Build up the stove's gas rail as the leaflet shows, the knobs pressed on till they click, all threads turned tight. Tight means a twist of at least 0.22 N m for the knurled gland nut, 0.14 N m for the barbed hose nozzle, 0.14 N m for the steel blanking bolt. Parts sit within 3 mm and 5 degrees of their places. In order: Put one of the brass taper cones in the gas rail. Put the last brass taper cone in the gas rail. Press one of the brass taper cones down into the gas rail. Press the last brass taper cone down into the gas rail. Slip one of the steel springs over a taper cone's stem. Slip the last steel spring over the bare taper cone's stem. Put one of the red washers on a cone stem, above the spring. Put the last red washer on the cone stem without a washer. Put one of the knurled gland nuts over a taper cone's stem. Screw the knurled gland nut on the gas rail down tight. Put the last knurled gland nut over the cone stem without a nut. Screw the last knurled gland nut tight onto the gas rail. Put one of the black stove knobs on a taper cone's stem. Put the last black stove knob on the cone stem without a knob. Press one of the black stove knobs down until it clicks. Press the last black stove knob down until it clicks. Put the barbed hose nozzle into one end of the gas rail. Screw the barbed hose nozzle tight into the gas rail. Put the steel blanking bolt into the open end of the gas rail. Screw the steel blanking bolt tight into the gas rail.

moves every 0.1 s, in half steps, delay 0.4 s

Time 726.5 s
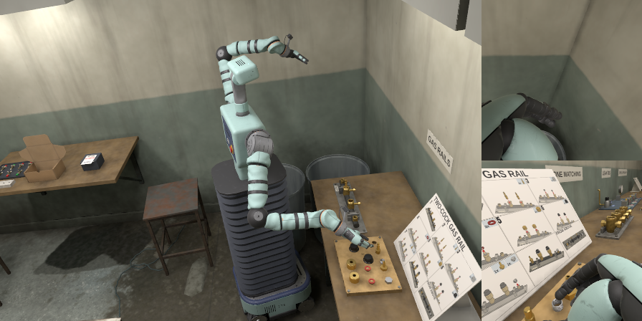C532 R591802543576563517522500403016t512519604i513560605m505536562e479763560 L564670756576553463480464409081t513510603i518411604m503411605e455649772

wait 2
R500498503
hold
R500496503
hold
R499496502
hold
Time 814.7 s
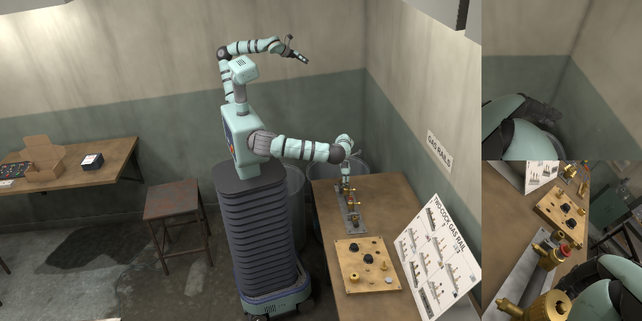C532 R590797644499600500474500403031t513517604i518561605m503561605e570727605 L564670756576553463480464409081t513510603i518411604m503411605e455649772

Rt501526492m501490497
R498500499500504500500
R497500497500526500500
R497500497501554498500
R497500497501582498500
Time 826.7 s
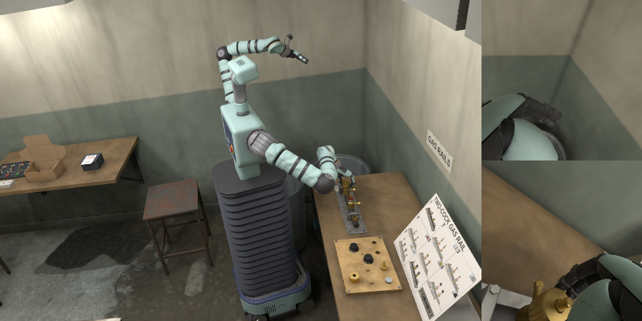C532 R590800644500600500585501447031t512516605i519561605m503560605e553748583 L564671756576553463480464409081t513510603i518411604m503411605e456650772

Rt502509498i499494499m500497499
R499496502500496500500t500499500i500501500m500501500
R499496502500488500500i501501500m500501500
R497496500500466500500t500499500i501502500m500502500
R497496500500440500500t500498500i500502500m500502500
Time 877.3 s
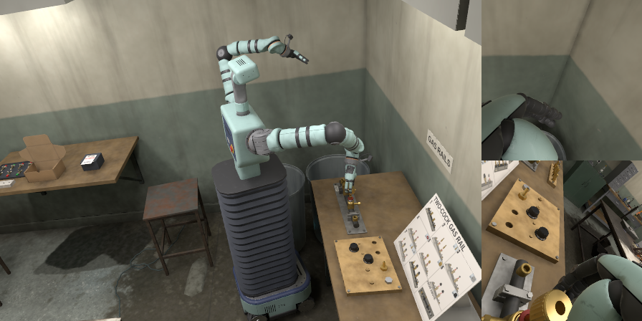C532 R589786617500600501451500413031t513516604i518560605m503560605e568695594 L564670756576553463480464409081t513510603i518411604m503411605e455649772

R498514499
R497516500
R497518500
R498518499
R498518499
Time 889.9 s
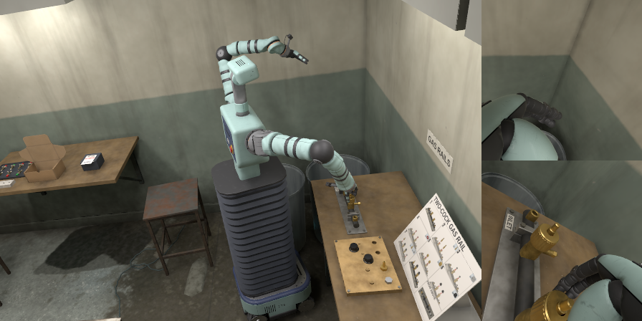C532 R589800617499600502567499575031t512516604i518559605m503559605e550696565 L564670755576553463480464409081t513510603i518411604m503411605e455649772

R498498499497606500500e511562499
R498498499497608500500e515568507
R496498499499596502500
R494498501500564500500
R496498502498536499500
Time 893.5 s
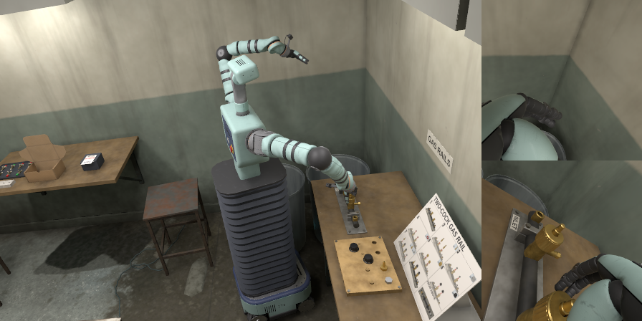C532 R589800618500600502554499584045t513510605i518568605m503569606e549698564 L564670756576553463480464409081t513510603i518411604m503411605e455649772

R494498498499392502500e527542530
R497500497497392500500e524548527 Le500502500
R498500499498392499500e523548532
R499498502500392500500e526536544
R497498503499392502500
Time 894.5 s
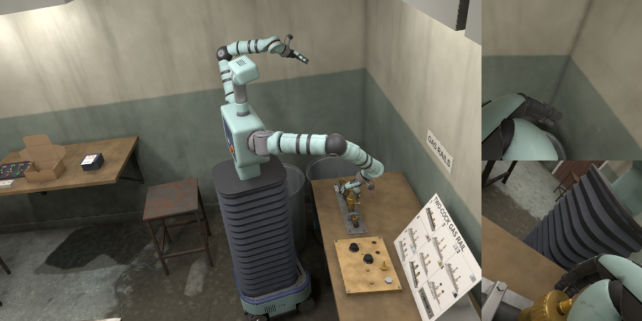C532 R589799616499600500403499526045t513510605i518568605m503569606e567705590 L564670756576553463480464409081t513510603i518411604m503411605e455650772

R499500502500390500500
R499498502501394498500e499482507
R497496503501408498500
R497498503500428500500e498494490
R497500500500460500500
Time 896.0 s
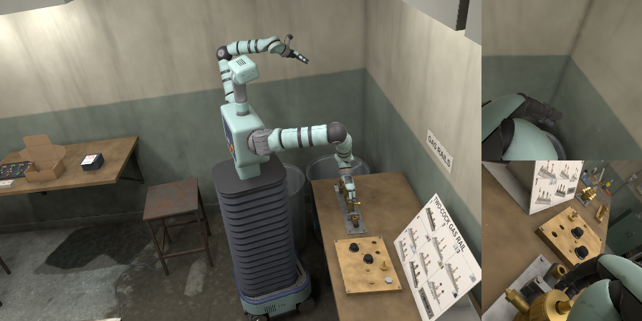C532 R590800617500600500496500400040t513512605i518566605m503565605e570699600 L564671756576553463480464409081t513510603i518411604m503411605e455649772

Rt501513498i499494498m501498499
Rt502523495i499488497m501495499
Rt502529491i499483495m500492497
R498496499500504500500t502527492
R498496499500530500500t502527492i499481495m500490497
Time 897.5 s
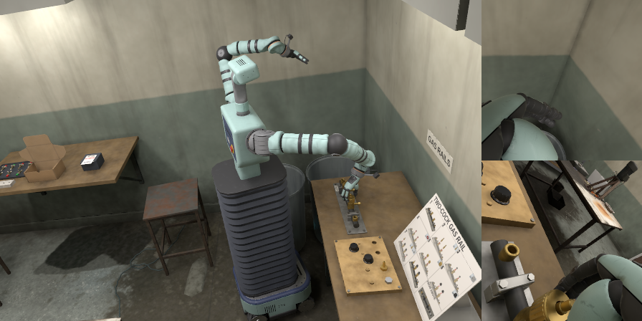C532 R589800616499600499407499463031t513516605i517560605m503560605e569708594 L564670756576553463480464409081t513510603i518411604m503411605e455649772

R497498500501606498500
R497498500501606498500
R499498502500608500500
R499498502500608500500
R500498500500606497500e454474455
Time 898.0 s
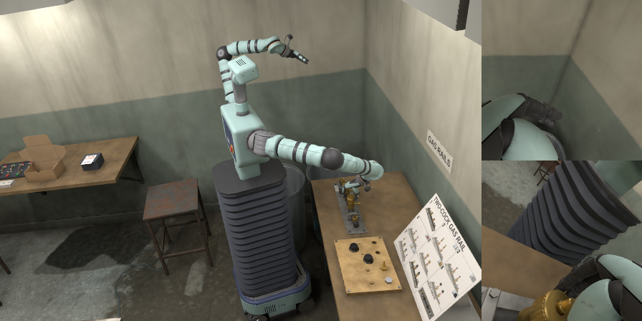C532 R589800617499600500421500561031t512516605i517560605m503560605e561714577 L564670756576553463480464409081t513510603i518411604m503411605e455649772

R500498500500598497500
R498498499500590497500
R499500502500580497500
R496498505503562500500
R497496503503550500500e554430567
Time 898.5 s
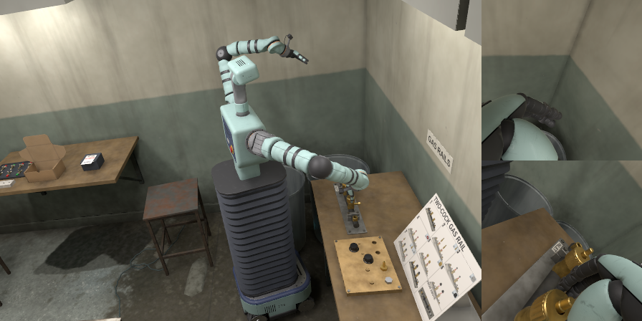C532 R589800617499600500510500600031t513516604i517560606m503560605e547711561 L564671756576553463480464409081t513510603i518411604m503411605e455650772

R500496500498548499500e543450558
R500496500497556497500e527474537
R500496500498576499500e516496521
R500496500497594500500e512518510
R498498499497604500500e510540500
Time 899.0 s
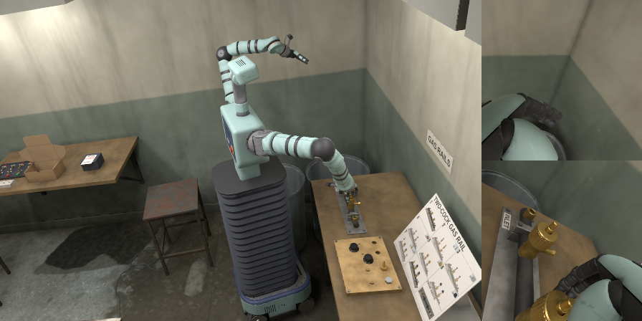C532 R589800617499600502568499573031t512516605i517559606m503559605e551695567 L564670755576553463480464409081t513510603i518411604m503411605e455650772

R498498499497606500500t503529491i500483495m500493498e511558499
R498498499499606502500e510570503
R497498497499600502500
R496498499500570500500
R497498500498538499500
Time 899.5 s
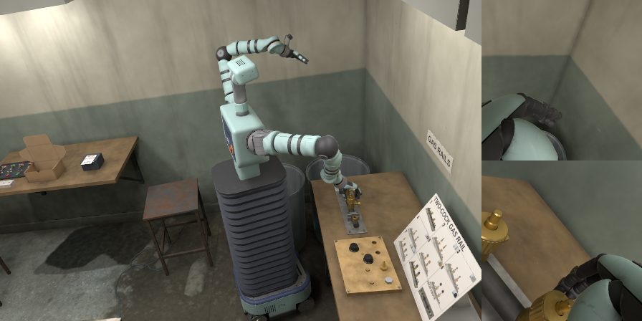C532 R590800617501600501600499499031t513515605i517559606m503559605e556696572 L563670756576553463480464409081t513510603i518411604m503411605e455649772

R497496500500526500500
R496498502500524500500e500526497
R496500505500522500500e477576468
R497498500500522500500m501491497e454614452
R497496495500514500500e461584466
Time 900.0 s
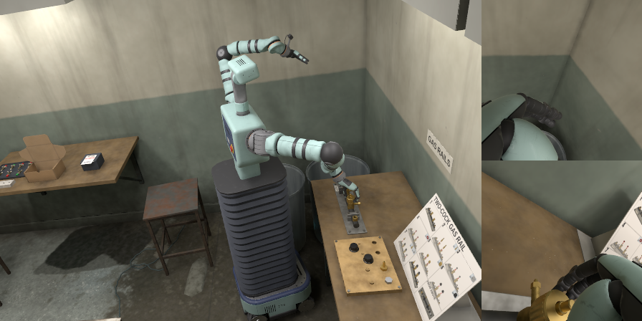C532 R590800617501600500577500437031t512516604i519559606m502559605e560707577 L564671756576553463480464409081t513510603i518411604m503411605e455649772

hold
hold
hold
Rt502521495i498486496m501493498
Rt501507499i499495499m500498499
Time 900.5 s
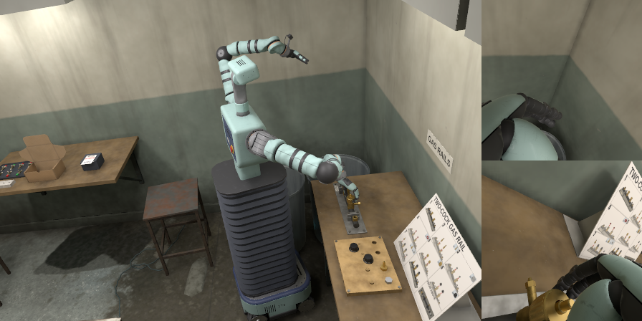C532 R590800617500600500565500424031t513516604i519560606m503559605e555725570 L564670756576553463480464409081t513510603i518411604m503411605e455649772

R498496499500496500500t500499500i500501500m500501500
R498496499500488500500t500499500
R497498500500466500500t500499500i501502500m500502500
R499498502500440500500t500499500i500502500m500503500
R498498499500416500500t499496500i500506500m500506500
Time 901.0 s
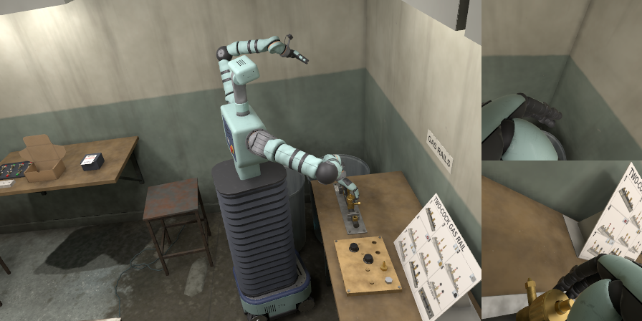C532 R590800617500600500566500424032t513515605i518560606m503560605e554725570 L564670756576553463480464409081t513510603i518411604m503411605e455649772

R497496500503400500500t499495500i499507500m500507500
R497496500503392500500t499497500i499505500m500505500e453448454
R497498500500390500500t500499500
R496496502500390500500t500501500m501500500
R496496502502392501500
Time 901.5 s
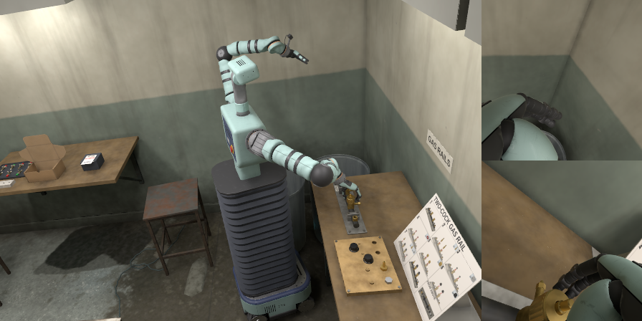C532 R590800617500600500595500467041t513511605i519565606m503565605e548722563 L564670756576553463480464409081t513510603i518411604m503411605e455649772

R499496502504412501500
R500496503504434501500i500499500
R499496504503444500500
R502494501501444498500e572426582
R504492498500426497500e567446585
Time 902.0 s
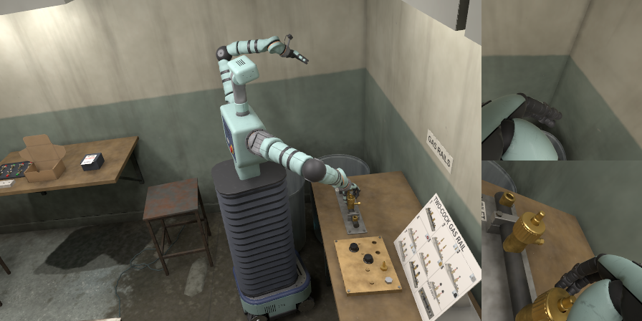C532 R589800617499600499578501563046t513510605i518569606m504568605e540709555 L564670756576553463480464409081t513510603i518411604m503411605e455649772

R498494499497402500500e556480574
R494496498496392502500e543508555
R493498497499392502500e532528539
R496498499499392502500e527542530
R497500500497392500500e524550527 Le500500500
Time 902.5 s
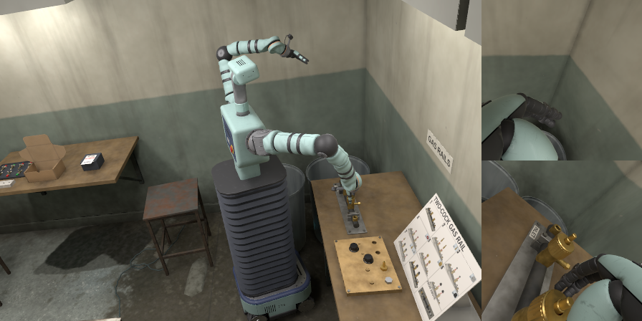C532 R590800617501600502524498597045t513510605i518568606m504568605e555694571 L564670756576553463480464409081t513510603i518411604m503411605e455649772

R498500499497392500500e523546535
R498500499500392500500e524536543
R499498502500392500500
R499496504500392500500e525504561
R499498504498390499500e520504552
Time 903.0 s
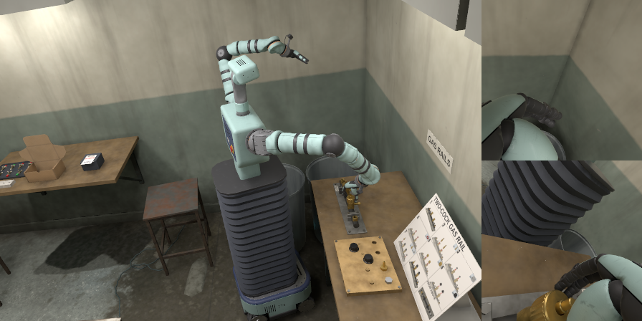C532 R589800616500600500429500570045t513510605i518568606m504568605e563701582 L564670756576553463480464409081t513510603i518411604m503411605e455649772

R497498503500390500500
R497498503500390500500e511490537
R497500503500390500500
R499500504500392500500e504482521
R499496502500394500500
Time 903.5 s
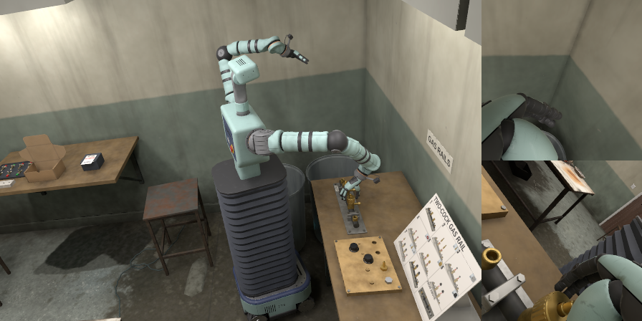C532 R589800616500600500403500475045t513510605i518568606m504568605e569705595 L564670756576553463480464409081t513510603i518411604m503411605e455649772

R499498502501408498500e498482499
R497498503501428498500
R497498500500460500500
hold
hold
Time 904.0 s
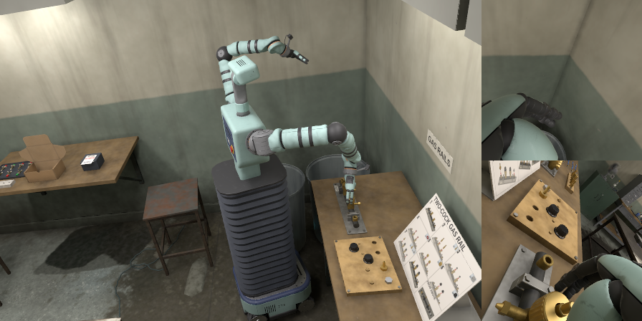C532 R590800616500600499471499404045t513510605i518568606m504568605e571700602 L564670756576553463480464409081t513510603i518411604m503411605e455650772

hold
R498498499500500500500
Rt500505500i500494500m500495500
hold
Ri500494500m500495500
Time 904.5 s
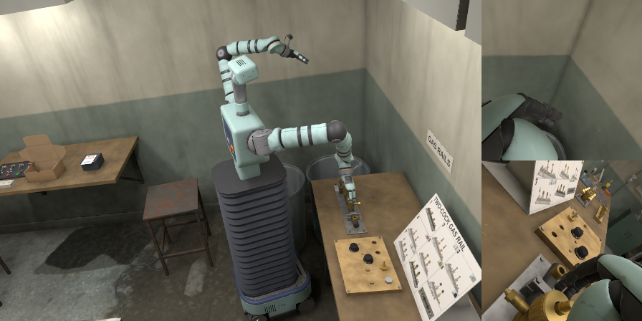C532 R590800616500600500496500400045t513510605i518568606m504568605e570698602 L564671756576553463480464409081t513510603i518411604m503411605e455649772

Rt499500500i500493500m500495500
Rt500499500i500493500m500495500
Ri500497500m500495500
Rt500502500i500496499m500499500
Rt500513498i499490497m500498499
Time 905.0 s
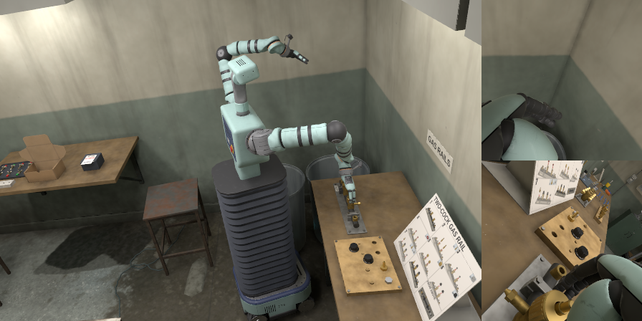C532 R589800616500600500496500400036t513513605i518562606m504563605e570698602 L564670756576553463480464409081t513510603i518411604m503411605e455649772

Rt501523495i499484495m500495498
Rt502530492i499480494m500492497
R497496500500516500500t502528492i499480493m500492497
R497496500500548500500t502528492i499479493m500491497
R497498500501576498500
R496498499501594498500
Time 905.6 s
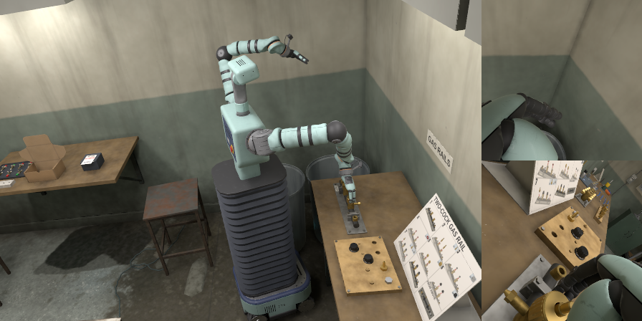C532 R590800616500600500496500400032t513514605i518558606m504559605e570698602 L564670756576553463480464409081t513510603i518411604m503411605e455649772

R497496500500604500500
R496498502500608500500
R496498502500608500500
R497498500500606500500
R499498502501606498500
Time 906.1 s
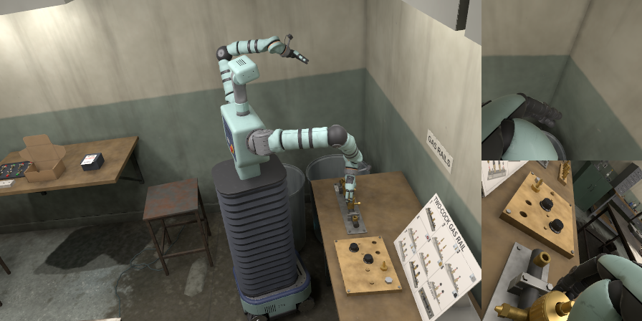C532 R589800616500600500446500416031t511515605i519558606m503559605e570703599 L564670756576553463480464409081t513510603i518411604m503411605e455649772

R499498502501608498500t505528492
R499498502501608498500
R500498500500606500500
R500498500500606500500
R500498500501608498500
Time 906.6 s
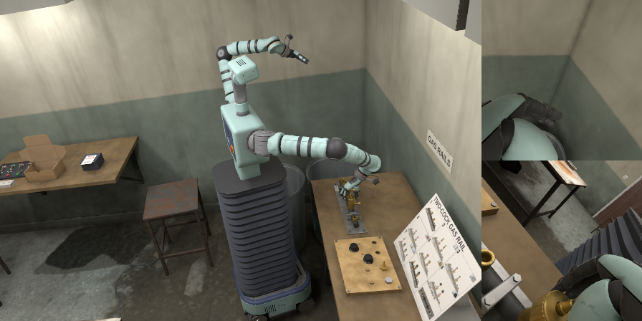C532 R589800616500600499400500503031t511515605i519558606m503559605e566711588 L564670756576553463480464409081t513510603i518411604m503411605e455649772

R498498499500608497500
R500498497500608497500
R500498497501606498500
R500498497500602497500
R498500499498594499500
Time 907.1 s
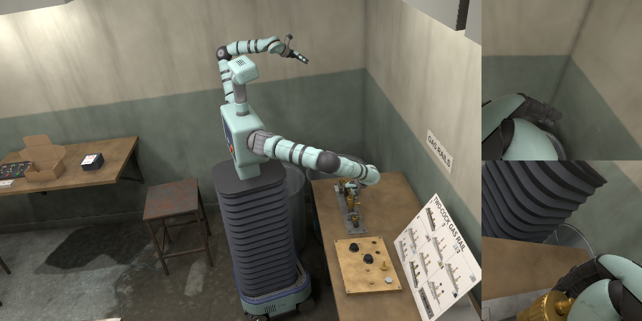C532 R589800617499600500452500588031t513515605i519558606m503559605e554713568 L564670756576553463480464409081t513510603i518411604m503411605e455649772

R497498503501578498500e541420548
R497496503503568497500
R500496497498568499500
R500496500498580499500e528478538
R498496499498594499500e514512514
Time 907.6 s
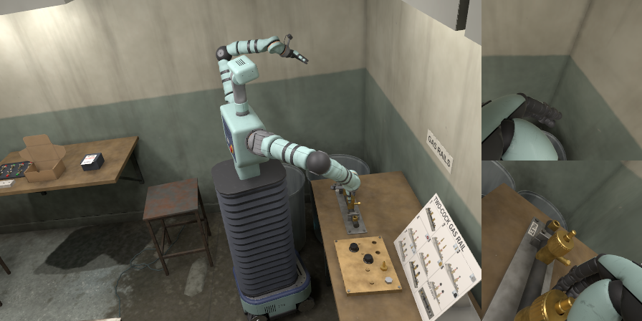C532 R589800617499600500546501589031t513516605i519559606m503559605e546703561 L563670756576553463480464409081t513510603i518411604m503411605e455649772

R498498496497604500500e510534500
R497498497499606502500e510556498
R497498497499606502500e512568502 Le501498498
R495498496499604502500e520558519
R494498498499576502500
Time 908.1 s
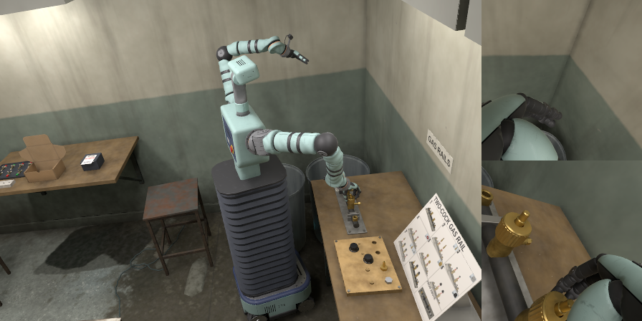C532 R590800617501600502595499533031t513514605i519557606m503558605e555694572 L564671756576553463480464409081t513510603i518411604m503411605e455649772

R494498501498542499500
R494496501498528499500
R494498501500524500500e503522505
R496500505500524500500e480570474
R495498503500522500500e455614453
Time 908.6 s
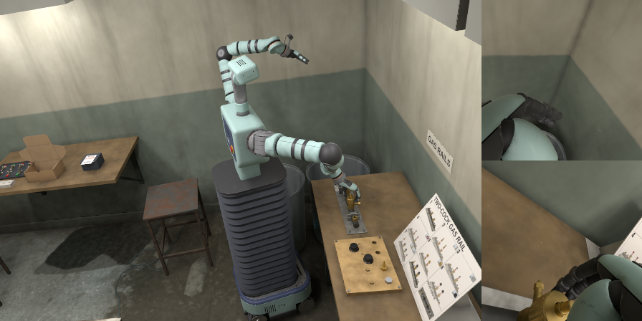C532 R590800617500600500583500444031t513514605i519558606m503558605e560707575 L564671756576553463480464409081t513510603i518411604m503411605e455649772

R495496496500516500500e459588464
Ri498477492m501490497
hold
hold
Rt502523494i498482494m501493498
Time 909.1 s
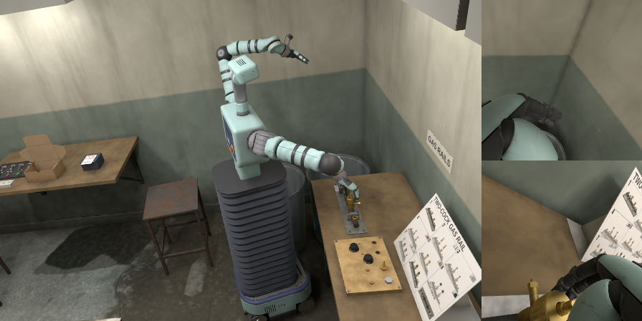C532 R590800617500600500567500426031t512516605i519559606m503560605e556721572 L564670756576553463480464409081t513510603i518411604m503411605e455649772

R497498500500496500500t501509498i499493498m500497499
R497496500500494500500t500499500i500501500m500501500
R497496500500488500500t500499500i500501500
R497498500500466500500t500499500i500501500m500502500
R499498502501440498500t499498500i500502500m500502500
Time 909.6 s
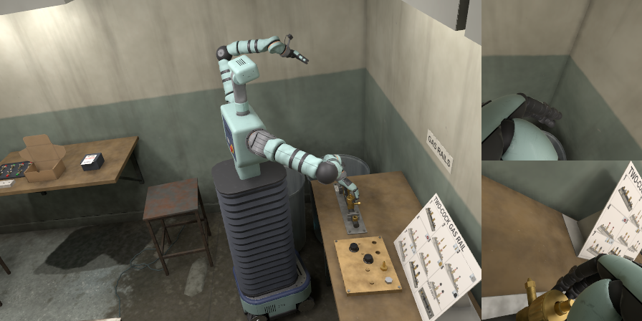C532 R590800616500600500565500424031t514515605i519559606m504559605e554725570 L564671756576553463480464409081t513510603i518411604m503411605e455649772

R499498502501416498500t499496500i500505500m500505500
R497496500502400501500t498494500i499509499m500507500
R497496500502392501500t499498500i499506499
R497496500501390498500e464448468
R497496500501390498500t499502500i499500500
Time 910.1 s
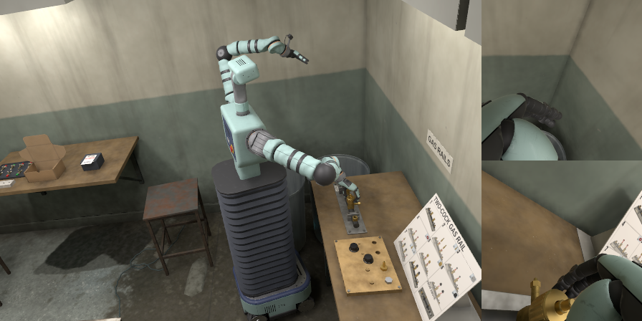C532 R590800617500600500582500443036t515513605i519562606m503561605e550724566 L564671756576553463480464409081t513510603i518411604m503411605e455649772

R496498499502394501500
R497496500502412501500
R499496504503432500500
R502496504503442500500
R503494500501438498500e574428583
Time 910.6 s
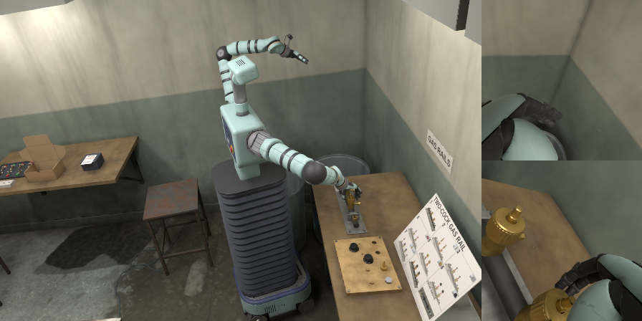C532 R589800617500600500592500539046t513509605i518569605m503568605e540712556 L564671756576553463480464409081t513510603i518411604m503411605e455649772

R504492498500418497500e571446591
R497494497497400500500e558480578
R494496498496392502500e543512555
R494498498497392503500e529534534
R497498497499390502500e526544529
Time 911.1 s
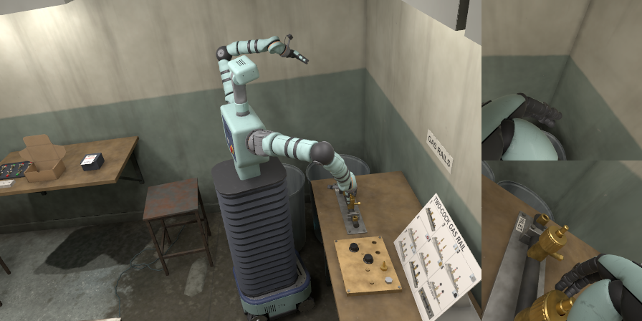C532 R589801617501600502546498589045t513510605i518568605m503568605e552696567 L564670756576553463480464409081t513510603i518411604m503411605e455649772

R497498497497392500500e524546530 Le501500498
R498496499498392499500e522546530
R499500502500392500500 Le503500505
R499500502498392499500e527516558
R500498503498392499500e524510556
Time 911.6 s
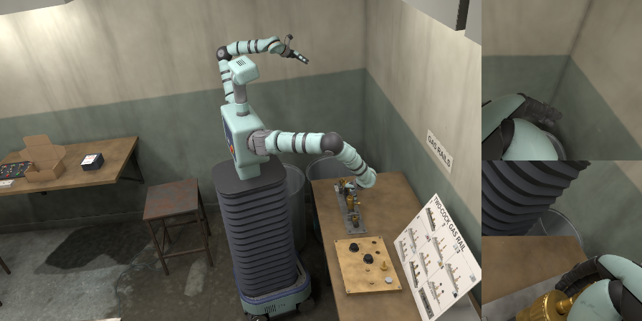C532 R589800617500600501449499586045t513510605i518568605m503568605e562699581 L564671756576553463480464409081t513510603i518411604m503411605e455649772

R499496504500392500500
R497498503500390500500e515494545
R499498502498390499500
R499498502498392499500e506482528
R497500503500392500500
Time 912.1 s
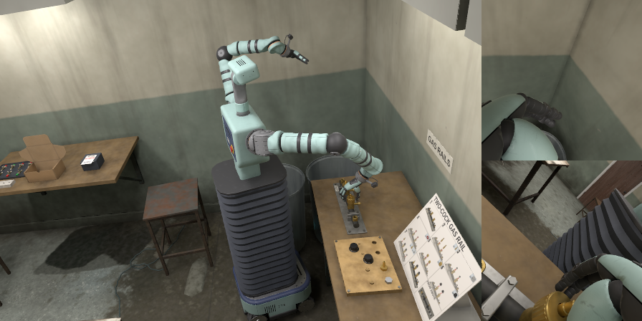C532 R589800616500600500400500502045t513510605i518568605m503568605e568706593 L564671756576553463480464409081t513510603i518411604m503411605e455650772

R497498503500396500500e499484507
R499496504500412500500
R499498502500434500500e498492493
R498500499500466500500
R498498499501490498500
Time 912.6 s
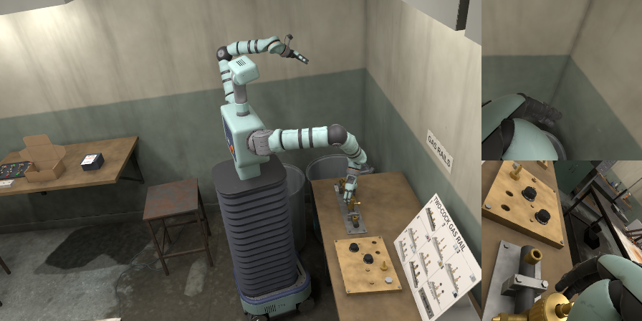C532 R589800616500600499448499415045t513510605i518568605m503568605e571701602 L564671756576553463480464409081t513510603i518411604m503411605e455650772

hold
hold
Rt500504500i500496500m500496500
Rt500505500i500495500m500495500
Ri500495500m500495500
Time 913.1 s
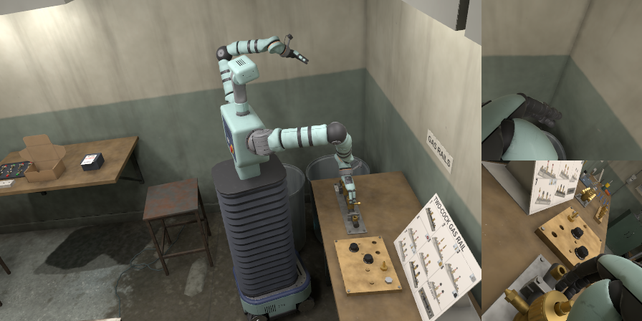C532 R589800616500600499496499400045t513510605i518568605m503568605e570699601 L564670756576553463480464409081t513510603i518411604m503411605e455649772

Rt500501500i500495500m500495500
Rt500499500i500495500m500495500
R498498499i500495500m500495500
Ri500499500m500497500
Rt501515497i500491498m500496498
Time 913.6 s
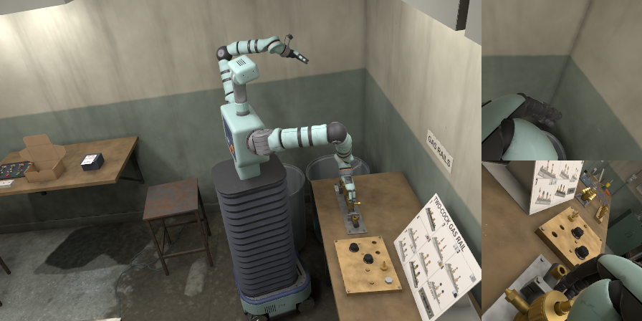C532 R589800616501600500496500400037t513513605i518564605m503563605e570698601 L564670756576553463480464409081t513510603i518411604m503411605e455649772

Rt503534489i499480493m500490496
Rt505547478i499470487m501485494
R497498500500514500500t505546478i499470487m501484494
R497498497500554500500t504540483i499473489m501485495
R497498497500588500500t504534487i498476491m500487495
R497498497500602500500t505538484i497475490m500485495
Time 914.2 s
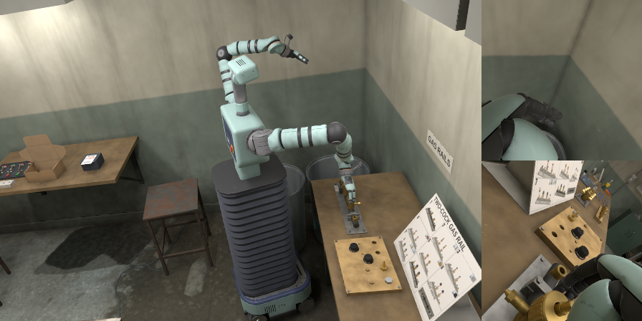C532 R590800616501600500496500400032t513515604i518559605m503559605e570699601 L564670756576553463480464409081t513510603i518411604m503411605e455649772

R497498497500606500500t508542480i496473488m501484494
R496498499501606498500t508546476i498469486m501483493
R496498499501606498500i497469485m501482492
R497498500500606500500t509546476
R497498500500604500500m502482493
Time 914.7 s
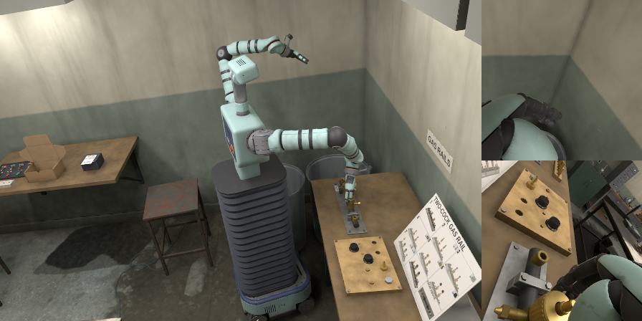C532 R589800616500600499442499418030t511516604i519558605m503559605e570704598 L564671756576553463480464409081t513510603i518411604m503411605e455649772

R497498500501604498500
R497498500501604498500
R498498499501604498500
R498498499501606498500
R498498499501606498500e449488436
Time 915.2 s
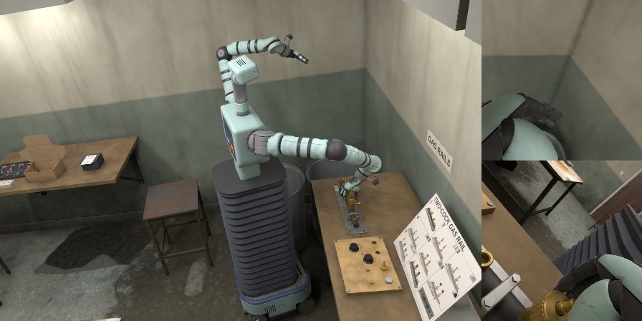C532 R589800616499600499400499506030t512516604i518559605m502559605e566712586 L564670756576553463480464409081t513510603i518411604m503411605e455649772

R498498499500606500500
R500498497500606500500
R500498497500602497500
R500498497500594497500
R500500497498586499500
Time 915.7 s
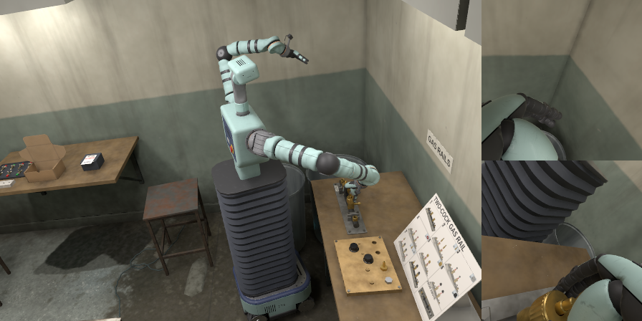C532 R589800617499600500452500587030t512516604i518559605m503559605e554713568 L564670756576553463480464409081t513510603i518411604m503411605e455649772

R498500499501570498500
R497498500501554498500
R498498499500544500500e542446552
R500498497498540499500
R498498496498530499500
